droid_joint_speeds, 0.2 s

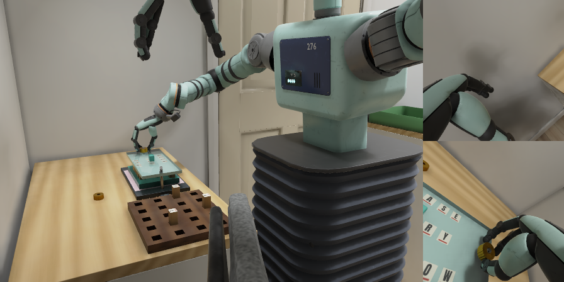R joints 10 71 -23 127 48 -85 96, 423 -369 57, 8 -7 -99, 94 -33 9, 17, tips 9 26 103, 26 58 106, 1 53 104. L joints 89 83 -55 113 111 -98 82, 498 265 355, 0 0 -100, -100 0 0, 81, tips 13 10 103, 18 -89 104, 3 -90 105. Torso joints 262. Base. Camera 638 671 350, -39 -89 -25, -92 40 -1

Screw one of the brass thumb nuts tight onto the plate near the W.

[-0.01, 0.01, 0.01, 0.00, 0.00, 0.01, 0.00, 0.64, 0.006, -0.035, 0.003, -0.017, 0.014, 0.000, 0.004, 0.033, 0.006, 0.01, 0.00, 0.00, 0.01, 0.00, -0.01, 0.01, 0.00, 0.000, 0.000, 0.000, 0.000, 0.000, 0.000, 0.000, 0.000, 0.000, 0.000, 0.000, 0.000, 0.00]
